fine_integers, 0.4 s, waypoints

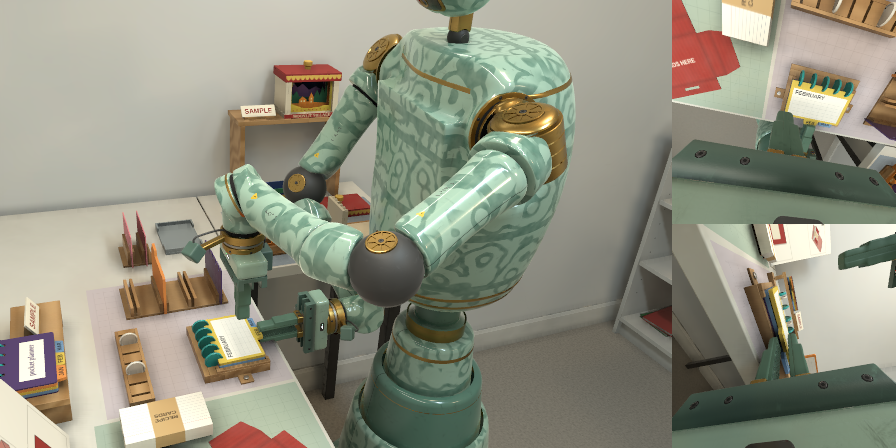R 380 27 829, 100 8 -2, 2 0 100, 13. L 440 109 938, 0 0 -100, 8 -100 0, 0. Base. Camera 628 980 1546, -33 -83 -44, -94 33 8
38038,2717,82854,11909,12837,12609,1289,43974,10910,93825,-31347,-1193,59,0,0,0,0

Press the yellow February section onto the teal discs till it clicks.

37067,524,84455,12998,12356,13163,2389,44011,6769,89988,-31347,-1193,60,27,-1,-5,-4
